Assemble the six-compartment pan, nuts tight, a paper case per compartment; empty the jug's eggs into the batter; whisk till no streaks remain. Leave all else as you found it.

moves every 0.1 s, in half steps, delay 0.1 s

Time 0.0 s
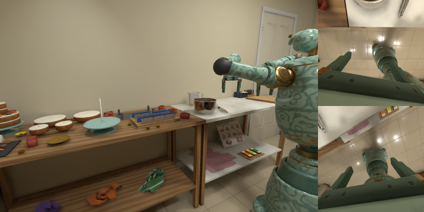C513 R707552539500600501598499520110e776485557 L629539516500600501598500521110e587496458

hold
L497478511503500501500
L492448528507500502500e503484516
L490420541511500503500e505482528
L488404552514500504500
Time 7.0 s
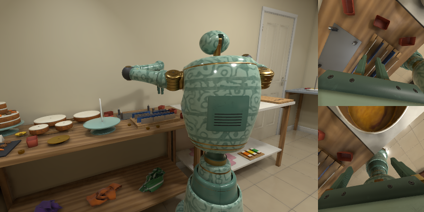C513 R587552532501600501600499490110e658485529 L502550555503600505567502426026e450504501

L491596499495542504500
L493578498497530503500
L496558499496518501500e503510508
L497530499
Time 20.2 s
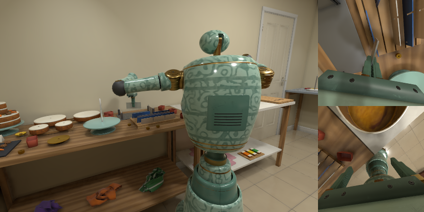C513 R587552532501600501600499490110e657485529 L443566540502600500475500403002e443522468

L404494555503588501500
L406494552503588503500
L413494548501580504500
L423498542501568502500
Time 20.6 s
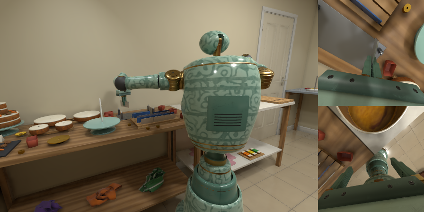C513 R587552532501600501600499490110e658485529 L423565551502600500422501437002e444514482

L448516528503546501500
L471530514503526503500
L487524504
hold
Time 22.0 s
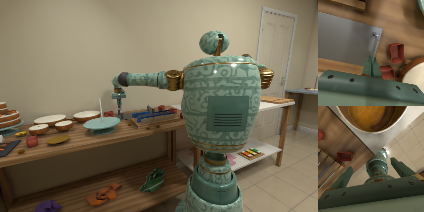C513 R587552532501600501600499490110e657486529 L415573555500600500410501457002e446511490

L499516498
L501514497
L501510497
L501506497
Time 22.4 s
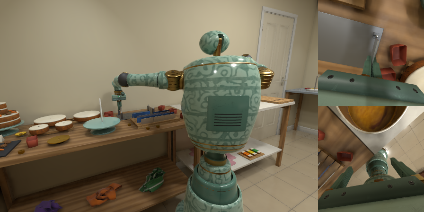C513 R587552532501600501600499490110e657486529 L415576555500600501410501457002e446512490

L500504500
L499502503
L501502502
L500502500
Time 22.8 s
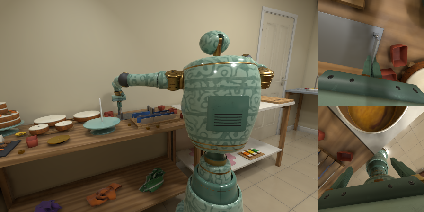C513 R587552532501600501600499490110e657486529 L415577555500600500410501457002e446512491

L500502500
hold
hold
L500522500
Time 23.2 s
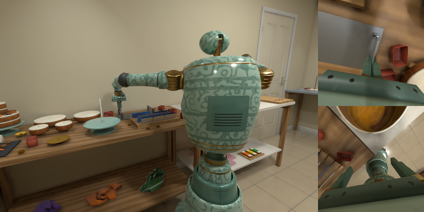C513 R587552532501600501600499490110e657486529 L415578555500600500410501457002e446512491

L500542500
L500542500
L500532500
L500524500
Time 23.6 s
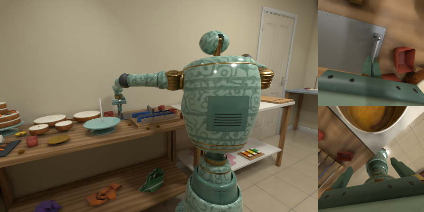C513 R587552532501600501600499490110e657486529 L415587555500600501410501457002e447513493

L500518500
L500510500
hold
hold
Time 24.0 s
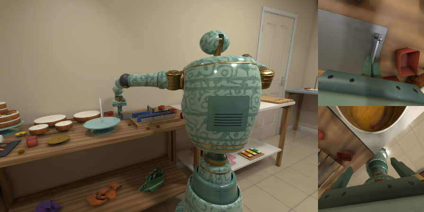C513 R587552531501600501600499490110e657486529 L415588555500600501410500457002e447514493

L500504500
L502500499500500500519
hold
L500500500
hold
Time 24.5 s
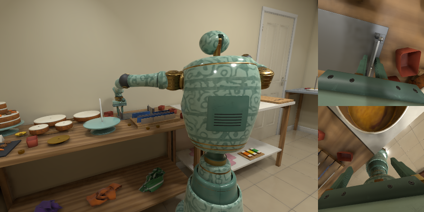C513 R587552532501600501600499490110e657486529 L415589556500600501410500457021e447514493

L502492499
L502460499
L506428498502498499500
L534424487500480500500
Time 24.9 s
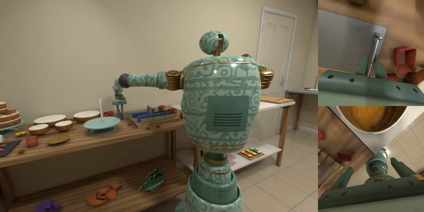C513 R587552532501600500600499490110e657486529 L416580556500600501410501457021e446513490

L565440472498460501504
L591464464500444500500
L608486458500434500500
L616494455497430499500
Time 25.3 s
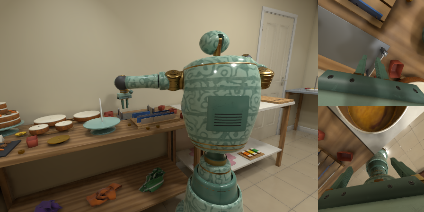C513 R587552532501600500600499490110e657486529 L434572548499600502433501426025e443517475

L616494455497430499500
L615494453499430498500
L615494453499430498500
L615496453499430498500
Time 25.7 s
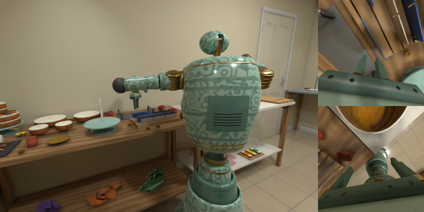C513 R587552532501600500600499490110e657486529 L459571539499600502480501402025e443518467

L617496453497430497500
L614496456497432497500
L604498459499436498500
L578508468499452498500
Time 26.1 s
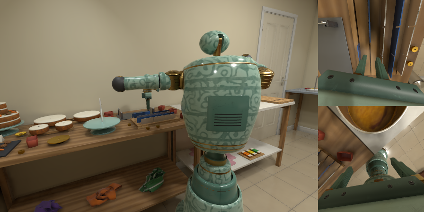C513 R587552532501600500600499490110e657486529 L482570530499600501529501404025e443516469

L552518479499468496500
L526514489
L509504495499496498500
hold
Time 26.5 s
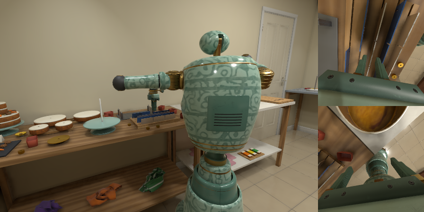C513 R587552532501600501600499490110e657486529 L489573527500600501543501410025e443515471

hold
hold
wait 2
L502522499
Re501500502 L502544499e500508506
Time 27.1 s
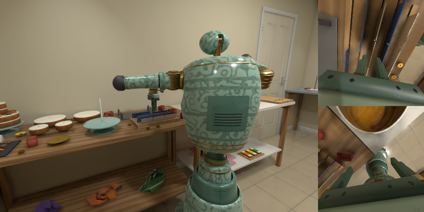C513 R587552532501600501600499490110e657486529 L489573527500600501543501410025e443515471

L500548500e503508508
L500542500e502504506
L501538497
L501534497500500500500
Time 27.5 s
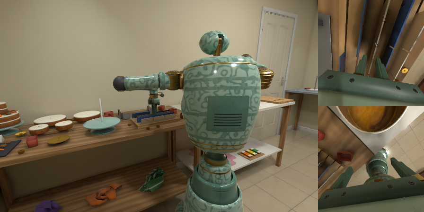C513 R587552532501600501600499490110e658486529 L489584527500600500543500410025e443516473

L500522500
L500506500
hold
L501498497500500500474
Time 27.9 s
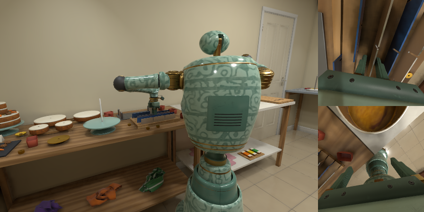C513 R587552532501600501600499490110e658486529 L489588527500600500543500410025e443516474

hold
hold
hold
hold
hold
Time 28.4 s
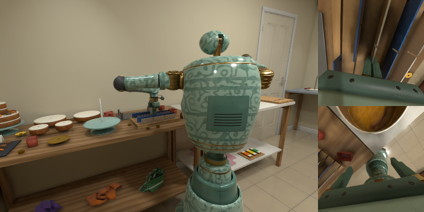C513 R587552532501600501600499490110e657486529 L489588527500600500543500410002e443516474

L500476500
L500452500
L500428500500498500500
L496414506500492500500
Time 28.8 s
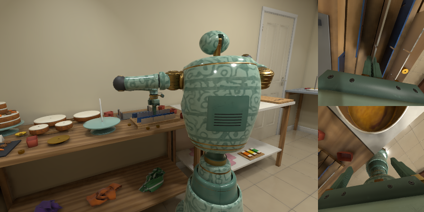C513 R587552532501600501600499490110e657486529 L489578527500600500544500410002e443516472

L484428528501462502500
L473454551501430502500
L464476564500410500500
L460490570500402500500
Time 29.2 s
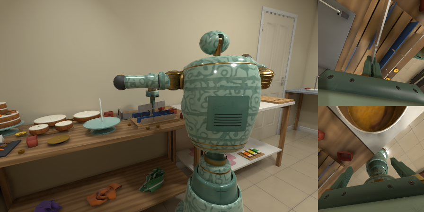C513 R587552532501600501600499490110e657486529 L484567537500600500579500439002e443514477

L459496573501398502500
L459496573503396501500
L459496575503394501500
L459494573503396501500e510490549
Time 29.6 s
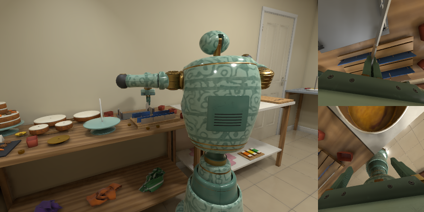C513 R587552532501600501600499490110e657486529 L475566553501600500599499513002e445513487

L459494573501396502500e513486551
L459494573501396502500e515482552
L457496575503396501500e521486556
L457494575503396503500
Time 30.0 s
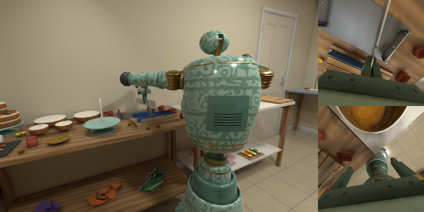C513 R587552532501600501600499490110e657486529 L466565569501600500560500580002e449510498

L459496573501396504500
L460496570501398502500
L463496565503406501500
L466496557503418503500
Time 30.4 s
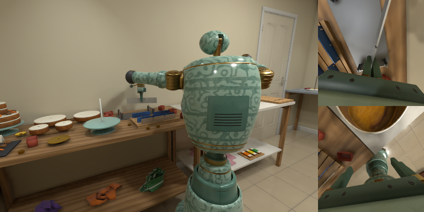C513 R587552532501600501600499490110e657486529 L457564584501600500488500599002e456508512

L476504542503442503500
L483514527501462502500
L491512511501482502500
hold
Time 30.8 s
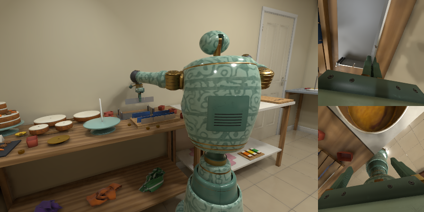C513 R587552532501600501600499490110e657486529 L454567591500600501457499590002e461508518

L499498498
hold
hold
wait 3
L469502483
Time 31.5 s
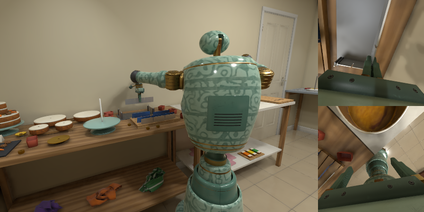C513 R587552532501600501600499490110e658486529 L454566591500600501457499590002e461508518

L439508469
L436518466
L451522474
L473514488
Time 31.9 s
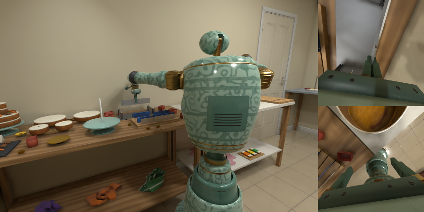C513 R587552532501600501600499490110e658486529 L442570585500600501457499590002e457510514

L492504496500500500500
hold
hold
hold
hold
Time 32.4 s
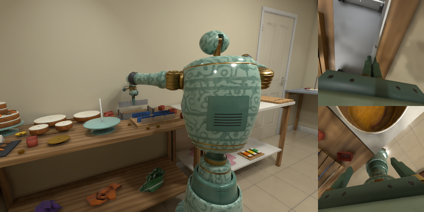C513 R587552532501600501600499490110e658486529 L440571584500600501457499590002e457511514

hold
L502502499
L502506499
L502512499
L499516498
L499516498
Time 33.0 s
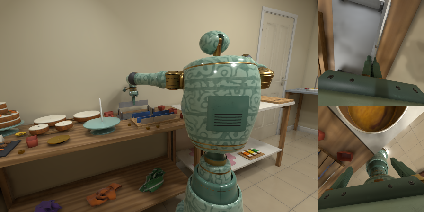C513 R587552532501600501600499490110e657486529 L440573585500600501458499591002e457512514

L499514498
L499510498
L499504498
L502502499
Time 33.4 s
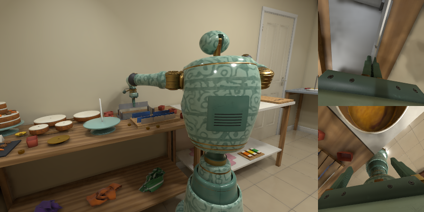C513 R587552532501600501600499490110e657486529 L440577584500600501457499590002e457513514

L504502501
L504502501
L502502499
hold
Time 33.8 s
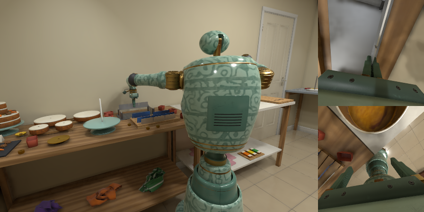C513 R587552532501600501600499490110e657486529 L440577584500600501457499590002e457513514

hold
hold
L499520498
L501542497
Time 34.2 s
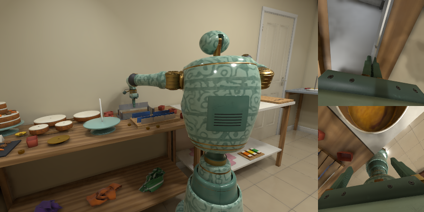C513 R587552532501600501600499490110e657486529 L440579584500600501457499590002e457514514

L502544499
L502534499
L501524497500500500500
L501518497e503502509
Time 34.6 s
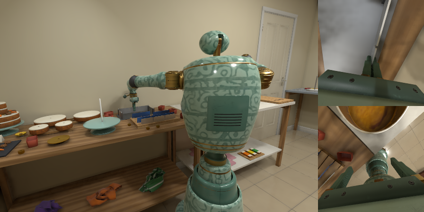C513 R587552532501600501600499490110e657486529 L440588585500600501457499590003e458517515

hold
hold
L502506499
hold
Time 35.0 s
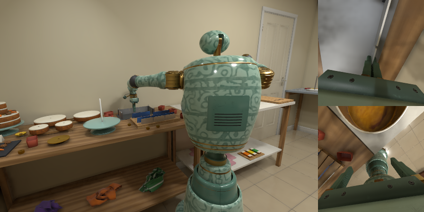C513 R587552531501600501600499490110e657486529 L440588585500600501457499590002e459517516

hold
L502502499
L502500499498500501519
hold
L500500500500500500500
L499498498
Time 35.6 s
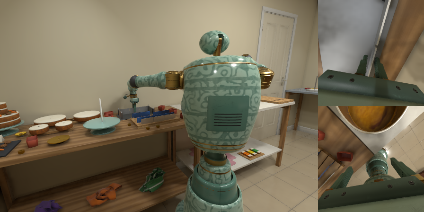C513 R587552532501600501600499490110e658486529 L441588585501600501457500590021e459517516

L499492498
L499460498
L503428497500504500500
L524412490503522503500
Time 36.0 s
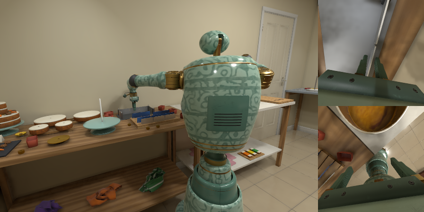C513 R587552532501600500600499490110e657486529 L441580585501600501459499591021e457514514

L548414480508544504500
L570428470510566505500
L589440462513584506500
L598444459515590508500
